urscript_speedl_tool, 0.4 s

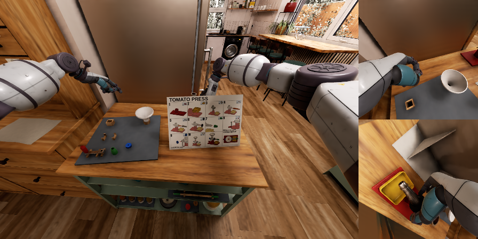R 163 461 747, -44 76 47, -11 48 -87, 44, tips 21 14 153, 22 102 155, 9 54 93. L -409 373 642, 36 92 -15, -1 -15 -99, 0, tips 45 -95 117, 41 -136 150, 7 -50 80. Base. Head -10 41. Camera 592, 0 66 76, 100 0 0

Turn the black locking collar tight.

speedl(in_tool([0.001, 0.003, -0.001, 0.33, 0.00, -0.19]), a=5) # right
rq_move(161) # right
set_thumb([0.000, 0.000, 0.000]) # right
set_index([0.000, 0.000, 0.000]) # right
set_middle([0.000, 0.000, 0.000]) # right
speedl(in_tool([0.000, 0.000, 0.000, 0.00, 0.00, 0.00]), a=5) # left
rq_move(255) # left
set_thumb([0.000, 0.000, 0.000]) # left
set_index([0.000, 0.000, 0.000]) # left
set_middle([0.000, 0.000, 0.000]) # left
set_base([0.000, 0.000, 0.000])
set_head([0.00, 0.00])
